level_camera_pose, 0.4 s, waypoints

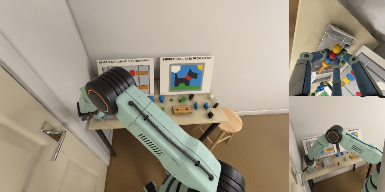R -280 707 469, 3 87 50, -6 -50 87, 10, tips 0 -28 146, 5 2 147, -5 2 146. Base. Camera 1519, 0 75 66, 100 0 0
R430677367503587550494450587010t500500500i500500500m500500500 B500500500

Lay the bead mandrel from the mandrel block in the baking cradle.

R430680367514585551487450586015t500516494i479489485m519490486
